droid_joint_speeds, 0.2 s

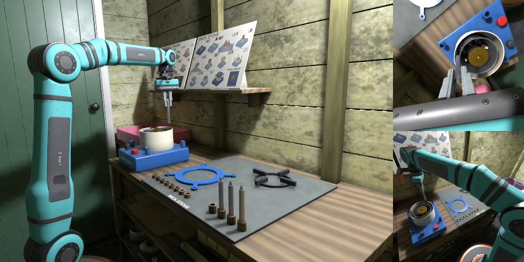R joints -23 3 86 0 91 -47, 642 242 297, 0 0 -100, -94 34 0, 13. Camera 25 -885 391, 56 81 -18, 82 -58 -4

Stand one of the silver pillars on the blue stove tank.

[-0.26, 0.29, -0.38, 0.00, 0.09, 0.26, 0.92]
